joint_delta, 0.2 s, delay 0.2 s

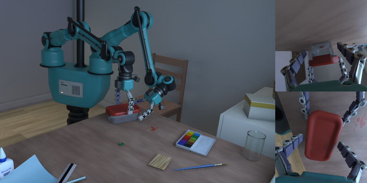R joints -60 73 104 0 90 102, 412 478 59, 0 1 -100, 67 74 0, 116. L joints 70 59 160 53 108 -103, 366 520 22, 61 -55 -57, 67 74 0, 106. Torso joints 98. Camera 1529 848 543, -92 -25 -31, -28 96 7

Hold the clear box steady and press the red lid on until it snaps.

R499418503500500501500 L520484476496516487500
